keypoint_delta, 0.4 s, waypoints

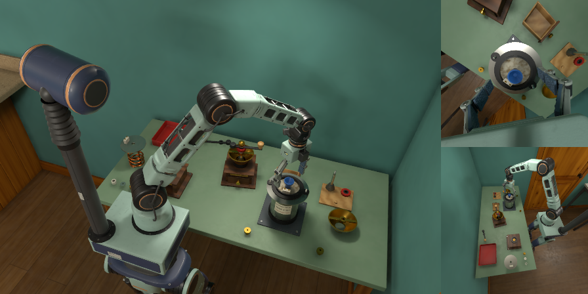R 272 1042 949, -2 100 -1, 83 2 56, 114. Base. Camera 1274, 0 68 73, 100 -1 0

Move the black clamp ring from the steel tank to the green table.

R500537499502502501501500503 B500500500
